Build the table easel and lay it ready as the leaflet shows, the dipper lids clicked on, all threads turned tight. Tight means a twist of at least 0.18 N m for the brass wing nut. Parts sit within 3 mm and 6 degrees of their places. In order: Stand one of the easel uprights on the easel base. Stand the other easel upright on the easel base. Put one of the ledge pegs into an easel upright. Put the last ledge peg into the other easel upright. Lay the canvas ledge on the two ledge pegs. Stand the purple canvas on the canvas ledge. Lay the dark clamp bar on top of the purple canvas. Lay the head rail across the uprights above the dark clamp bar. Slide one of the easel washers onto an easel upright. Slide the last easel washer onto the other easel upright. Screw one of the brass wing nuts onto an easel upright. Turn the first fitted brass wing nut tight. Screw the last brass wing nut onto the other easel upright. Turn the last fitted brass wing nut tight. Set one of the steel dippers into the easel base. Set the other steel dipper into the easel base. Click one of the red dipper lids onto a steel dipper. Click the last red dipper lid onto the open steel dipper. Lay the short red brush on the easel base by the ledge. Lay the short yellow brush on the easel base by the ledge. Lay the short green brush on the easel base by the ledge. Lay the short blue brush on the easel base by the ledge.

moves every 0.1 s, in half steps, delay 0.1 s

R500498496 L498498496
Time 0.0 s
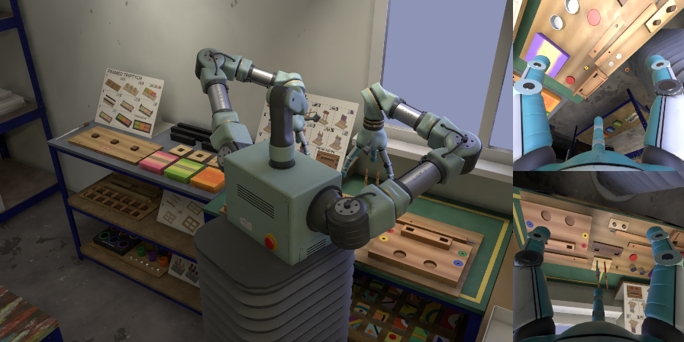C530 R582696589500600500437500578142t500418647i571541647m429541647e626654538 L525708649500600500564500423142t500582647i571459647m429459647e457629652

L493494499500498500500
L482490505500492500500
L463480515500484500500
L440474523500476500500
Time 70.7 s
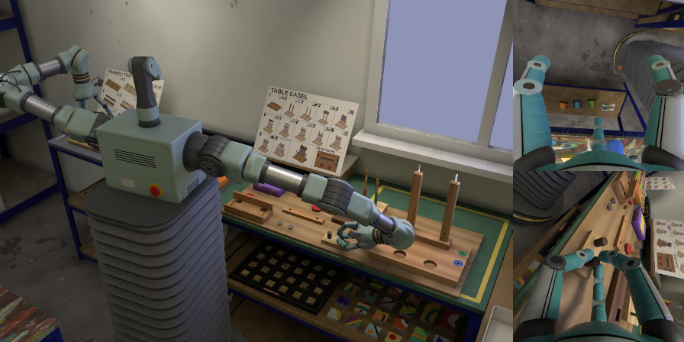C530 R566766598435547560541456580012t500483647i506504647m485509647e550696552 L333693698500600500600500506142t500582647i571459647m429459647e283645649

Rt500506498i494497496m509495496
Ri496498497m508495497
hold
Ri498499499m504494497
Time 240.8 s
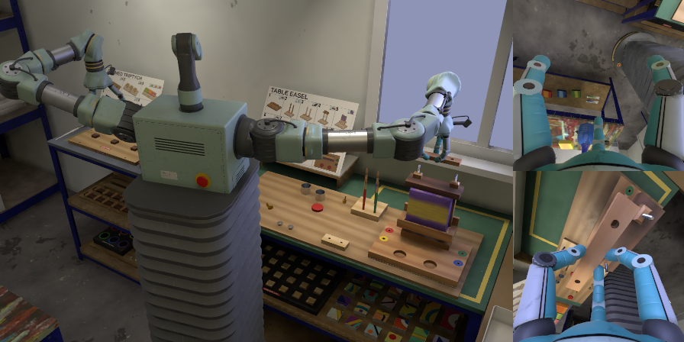C530 R636695606502600501444502417029t500471647i515510645m483510645e594650549 L360671663500600500598500517142t500582647i571459647m429459647e316622608

R496500454
R497502447496498502500
R498502449
R498500454
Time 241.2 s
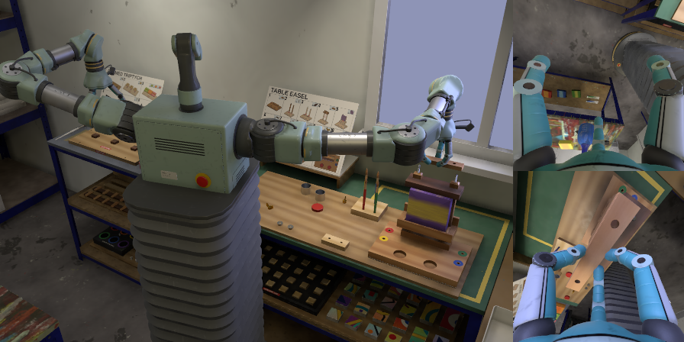C530 R636695598501600500445501416029t500471647i515510645m483510645e593651543 L359671662500600500598500517142t500582647i571459647m429459647e316622608

R497500465499500503500
R498498474
hold
R497498490
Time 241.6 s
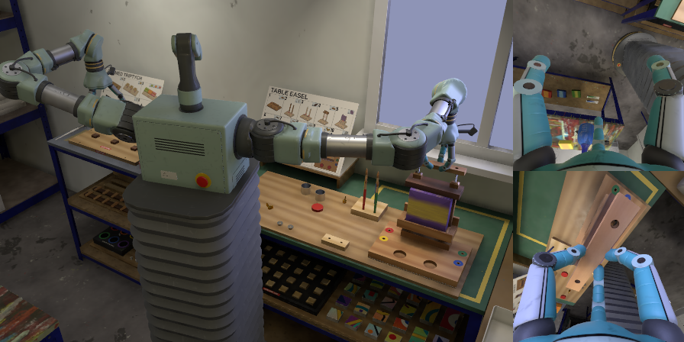C530 R636696593500600500445500416029t500471647i515510645m483510645e593652540 L359671663500600500598500517142t500582647i571459647m429459647e316622608

hold
hold
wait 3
R499498498
R499502498499498498500
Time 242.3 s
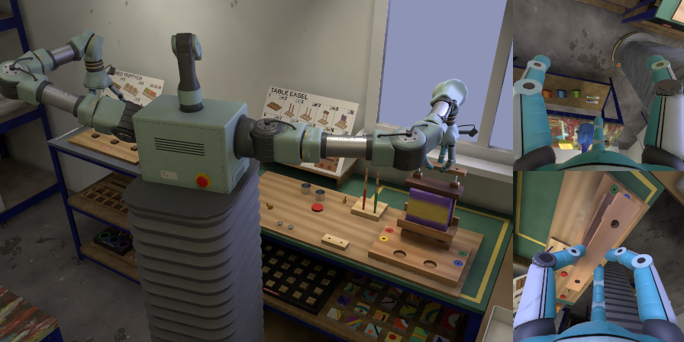C530 R636696593500600500445500416029t500471647i515510645m483510645e593652539 L360671663500600500598500517142t500582647i571459647m429459647e316622608

R499504498
R497506499
R497508499
R499508498
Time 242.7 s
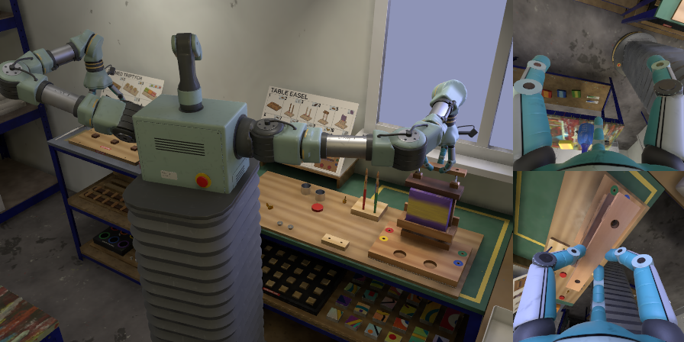C530 R636697593501600499446500416029t500471647i515510645m483510645e593652539 L360671663500600500598500517142t500582647i571459647m429459647e316622608

R499508498
R498506496
hold
hold
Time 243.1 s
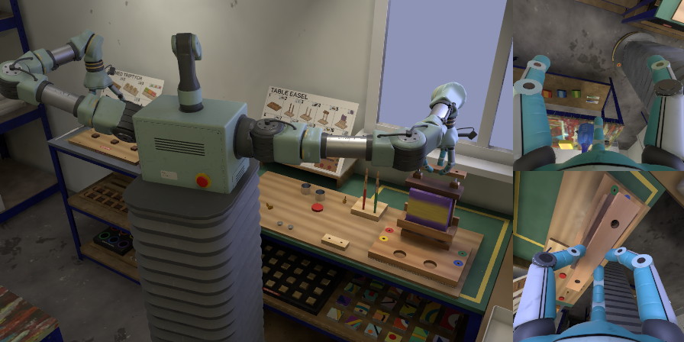C530 R636699593501600499446500416029t500471647i515510645m483510645e592652539 L360671663500600500598500517142t500582647i571459647m429459647e316622608

R497498499
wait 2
R497502499
R499506498
R499514498
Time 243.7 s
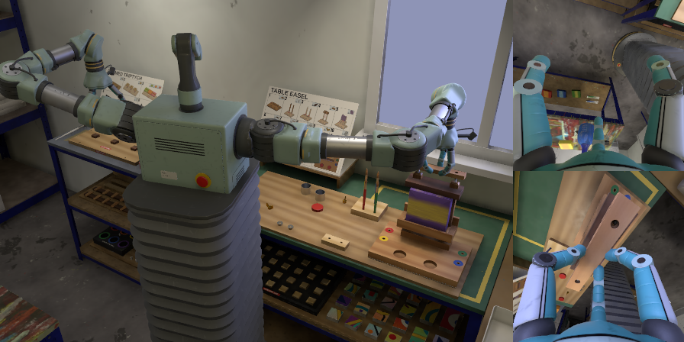C530 R636699593501600499446500416029t500471647i515510645m483510645e592652539 L359671663500600500598500517142t500582647i571459647m429459647e316622608

R499518498
R497518499
R499514498
R497508499
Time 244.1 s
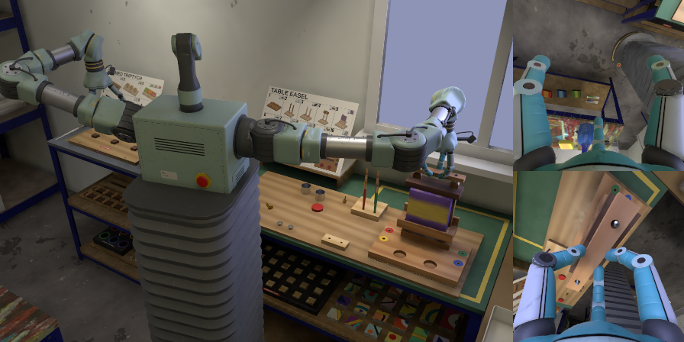C530 R636703593501600499446500416029t500471647i515510645m483510645e592653539 L360671663500600500598500517142t500582647i571459647m429459647e316622608

R499504498
hold
Rt500507497i500496499m499497499
Rt500502499i500499500m500499500
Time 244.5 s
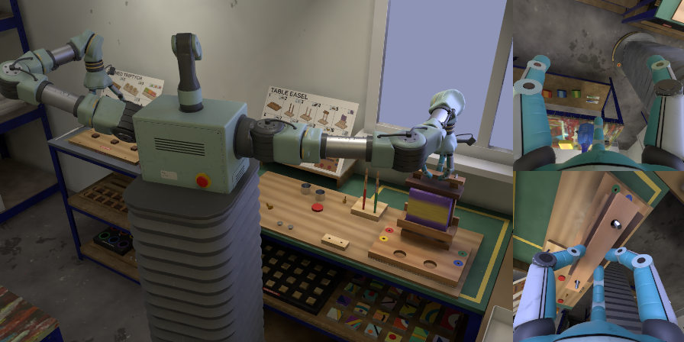C530 R636704593501600499446500416029t500471647i515510646m483510645e592653539 L359671663500600500598500517142t500582647i571459647m429459647e316622608

Rt500499500i501500500m499500500
Rt500498500i502501500m498501500
Rt500497500i504501500m496502500
Rt500496500i505502500m495502500
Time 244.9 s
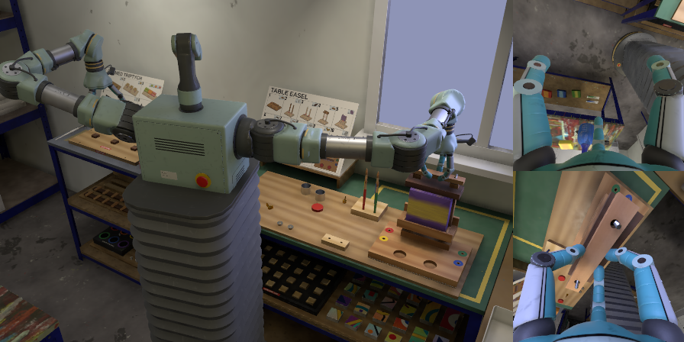C530 R636704593501600499446500416033t500468647i516511646m482511645e592653538 L359671663500600500598500517142t500582647i571459647m429459647e316622608

Rt500494500i512506501m490505501
Rt500498500
Rt500501500m493504501
Ri504501500
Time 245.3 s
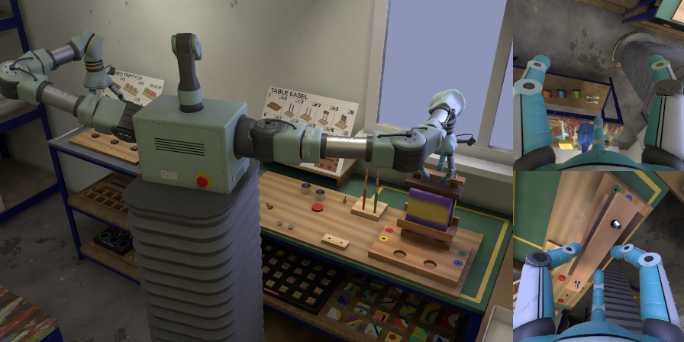C530 R636704593501600499446500416050t500464647i527516646m473516646e592653538 L360671663500600500598500517142t500582647i571459647m429459647e316622608

hold
Ri501500500
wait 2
R497492499
R497486499
R497476499
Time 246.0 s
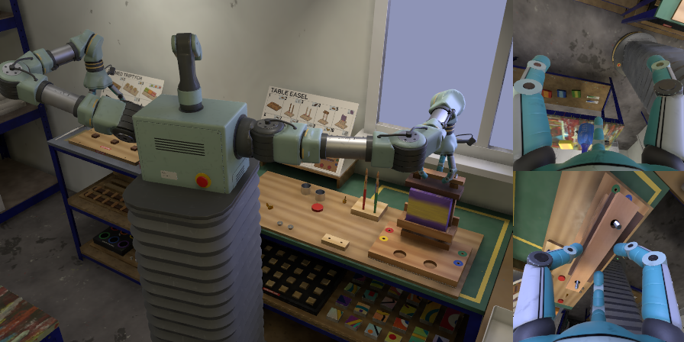C530 R636703593501600499446500416053t500465647i530517646m470517646e592653539 L359671663500600500598500517142t500582647i571459647m429459647e316622608

R499468498
R499462498
R499462498
R497466499
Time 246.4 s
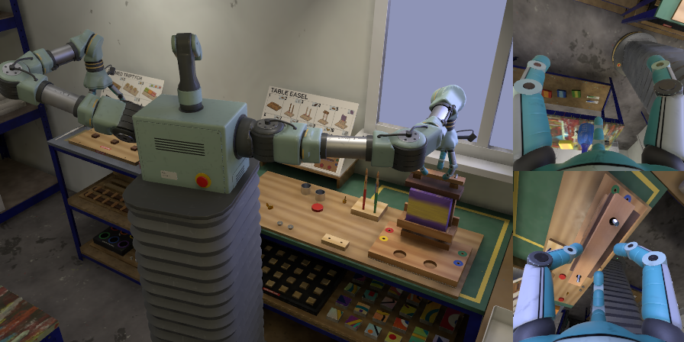C530 R636699593501600499446500416053t500465647i530517646m470517646e593652539 L359671663500600500598500517142t500582647i571459647m429459647e316622608

R497474499
hold
R498490496
hold
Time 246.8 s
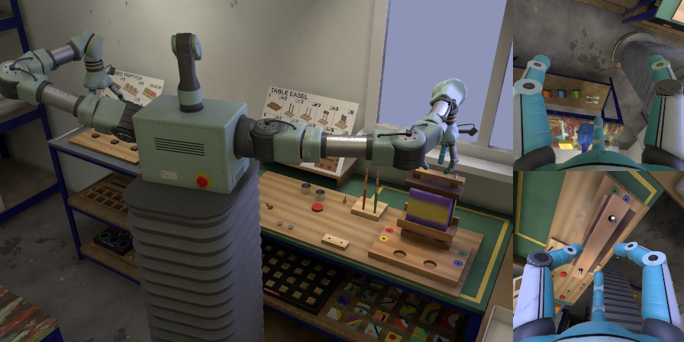C530 R636695593501600499446500416053t500465647i530517646m470517646e593652540 L359671663500600500598500517142t500582647i571459647m429459647e316622608

hold
hold
hold
Rt500493502i506504502m494503502
R497498499t500479504i519511504m481511504
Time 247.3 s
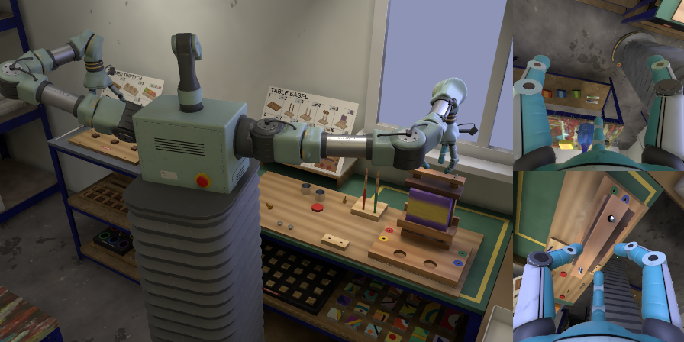C530 R636695593501600499446500416056t500464647i531518647m469518647e593652540 L359671663500600500598500517142t500582647i571459647m429459647e316622608

Rt500465502i532519502m468518502
Rt500463498i533519498m467519498
Ri523513496m477513496
Rt500487497
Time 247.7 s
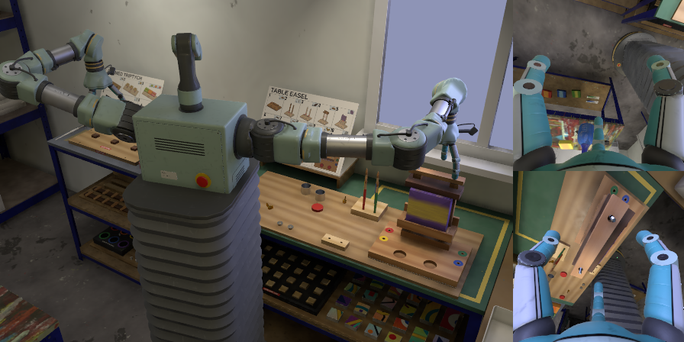C530 R636695593501600499446500416139t500422648i567539648m433539648e593652540 L359671663500600500598500517142t500582647i571459647m429459647e316622608

hold
Rt500498499
Rt500505500i497499500m503498500
R497494499t500513500i490494500m510494500
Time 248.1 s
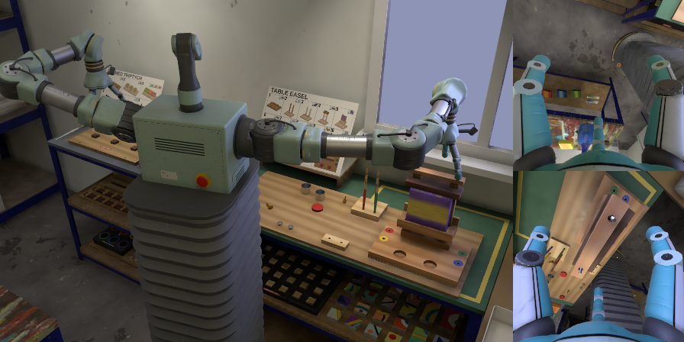C530 R636695593501600499446500416142t500419647i570540647m430540647e593652540 L359671663500600500598500517142t500582647i571459647m429459647e316622608

R495492498
R493486499t500509499i491495499m509495499
R488482499t500506499i491495499m509495499
R481476503t500505500i491495500m509495500
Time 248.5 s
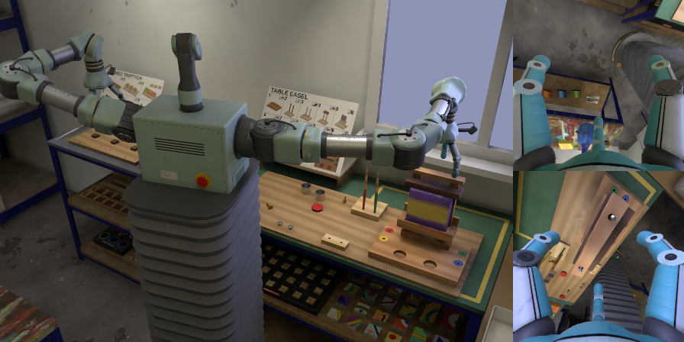C530 R635694593501600499446500416115t500433647i557533647m443533647e593651540 L360671663500600500598500517142t500582647i571459647m429459647e316622608

R470474507500498500500t500505500i490494500m510494500
R454476511500496500500t500507500i490494500m511494500
R438482515500494500500t500508500i490494500m510494500
R422492519t500508500i490494499m510494499
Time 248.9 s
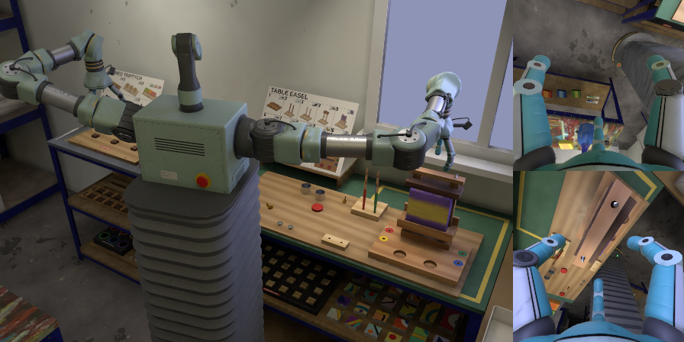C530 R629690595501600499447500415091t500442647i545526647m456525647e592651539 L360671663500600500598500517142t500582647i571459647m429459647e316622608

R410504523501494502500t500508500i490494495m510494494
R404520524t500508500i490494491m510494491
R402532525501496502500t500508500i489494488m511494488
R402542525501496502500t500511495i490495491m510494492
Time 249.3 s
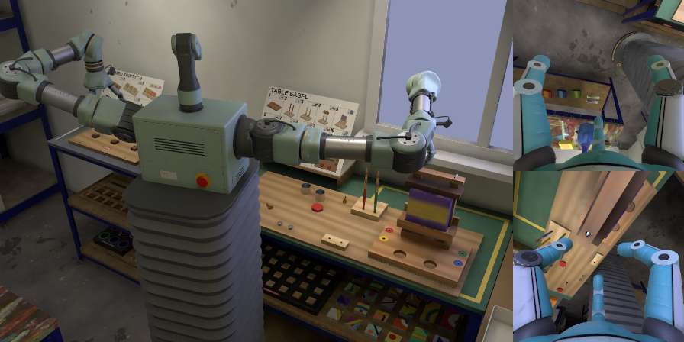C530 R614693599501600499449500414063t500452647i531517638m470517637e592652536 L359671663500600500598500517142t500582647i571459647m429459647e316622608

R403548526501496502500t500512491i491495495m509495495
R407552524501496502500t500512488i493496498m507496498
R408556524501496502500t500512490
R408558524501496502500t500509495
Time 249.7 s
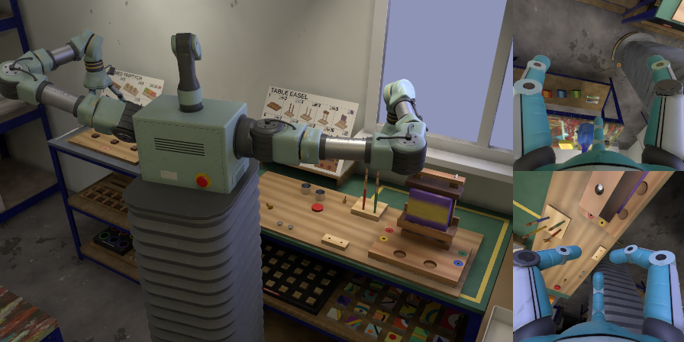C530 R599701604501600499451500413038t500468634i521512633m479512633e591653535 L359671663500600500598500517142t500582647i571459647m429459647e316622608

R410560523t500507498
R410562523501496502500t500505500
R412564522t500494503i498499500m502499500
R412564522t500502500i499500500m501500500
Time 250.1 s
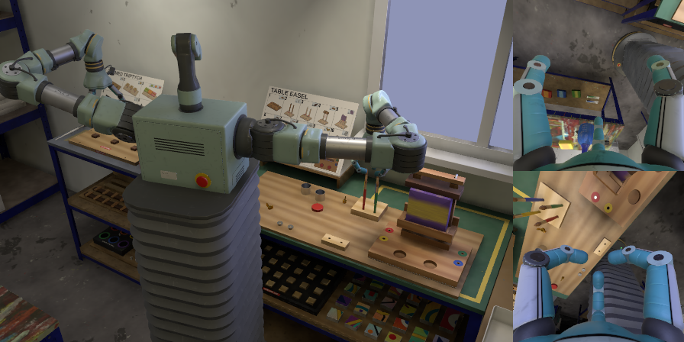C530 R585712608501600499453500412032t500473634i520512632m480511632e592653539 L359671663500600500598500517142t500582647i571459647m429459647e316622608

R415566522503498501500
R415566522503496501500m499500500e510504553 Le500500500
R416568522
R416566522
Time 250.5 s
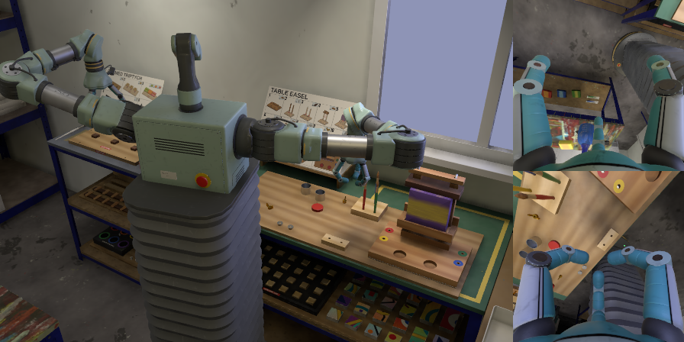C530 R571723613501600500455500411030t500476633i519512632m480511632e594655547 L359671663500600500598500517142t500582647i571459647m429459647e316622608

R416570522501498502500
R416570522501496502500
R418570521
R417570519
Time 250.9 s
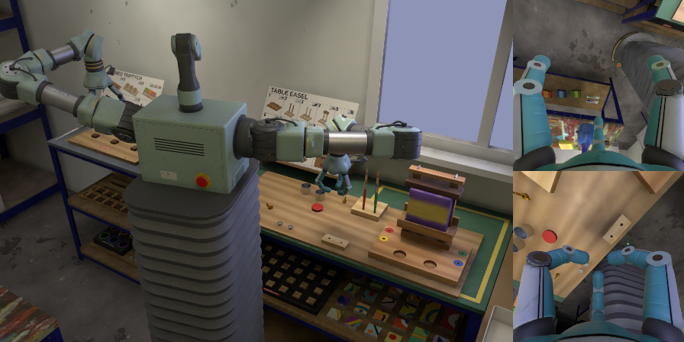C530 R558735617501600500456500410030t500477633i519512632m480511632e595658560 L359671663500600500598500517142t500582647i571459647m429459647e316622608

R420572520501498502500
R420572520501496502500
R420574520
R420574520
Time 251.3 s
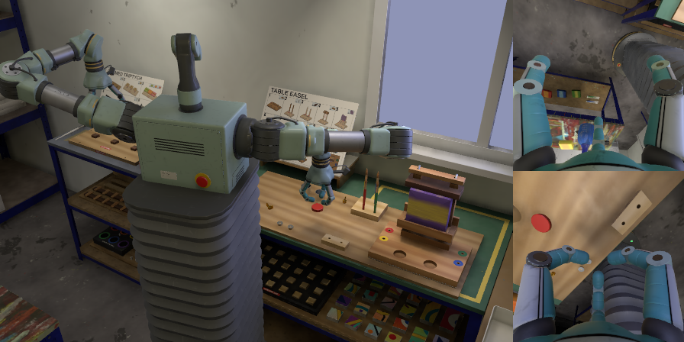C530 R545747620500600500458500409030t500477633i519512632m480511632e593665575 L359671663500600500598500517142t500582647i571459647m429459647e316622608

R422574519500496500500e467560592
R423572521e464560587
R426572519e461560580
R434566517503496501500e459558567
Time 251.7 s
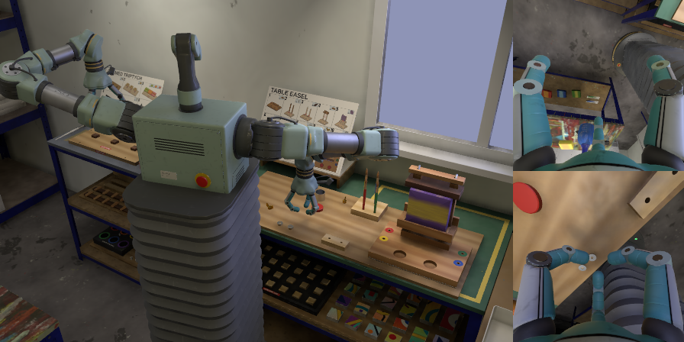C530 R532760624500600499459500409030t500477633i519512632m480511632e588676590 L359671663500600500598500517142t500582647i571459647m429459647e316622608

R444556514
R457542509
R470528507
R483516502
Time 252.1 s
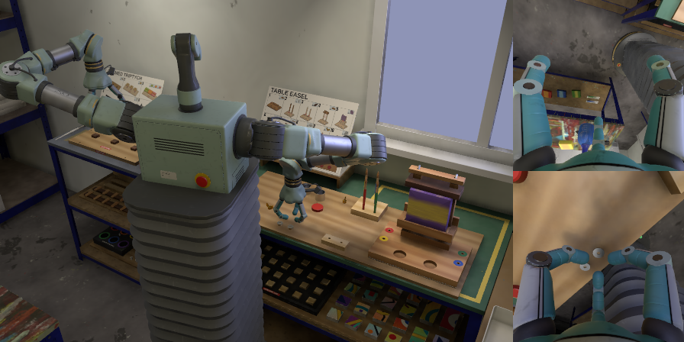C530 R524768626500600500461500408030t500477633i519512632m480511632e582683597 L359671663500600500598500517142t500582647i571459647m429459647e316622608

hold
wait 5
R503498496
hold
hold
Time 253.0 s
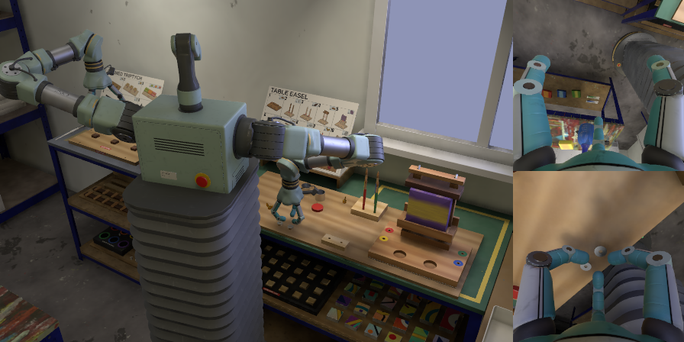C530 R523769627500600501461501408030t500477633i519512632m480511632e582684598 L359671663500600500598500517142t500582647i571459647m429459647e316622608

hold
R503504496
R502512495
R503522494498498501500
R503530492
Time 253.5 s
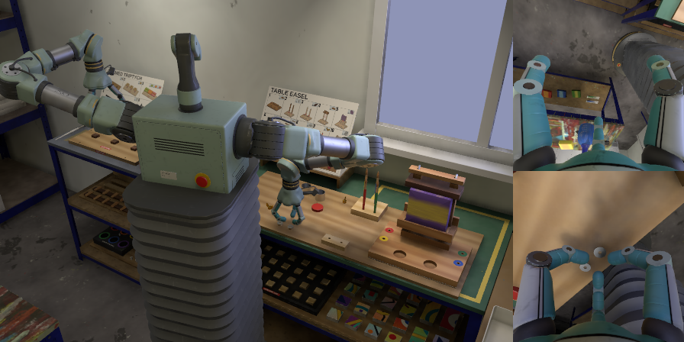C530 R524770627500600500461501408030t500477633i519512632m480511632e582685597 L359671663500600500598500517142t500582647i571459647m429459647e316622608

R502532495
R502530495
R501522497
R501514497
